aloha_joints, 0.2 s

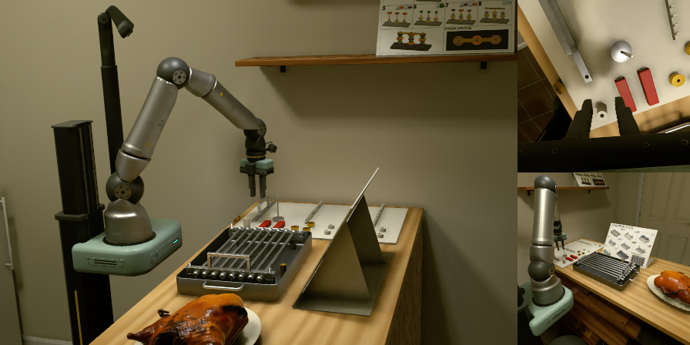R joints -22 22 28 112 -14 49 -15, 362 323 116, 0 0 -100, 95 -31 1, 30. Torso joints 496. Base. Camera 1052 -1711 690, -31 92 -23, 95 31 -4
[-0.389, 0.378, 0.481, 1.961, -0.237, 0.857, -0.259, 0.27, 0.496, 0.000, 0.000, 0.000]

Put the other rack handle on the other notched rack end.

[-0.474, 0.461, 0.507, 1.854, -0.279, 0.894, -0.259, 0.27, 0.496, 0.000, 0.000, 0.000]
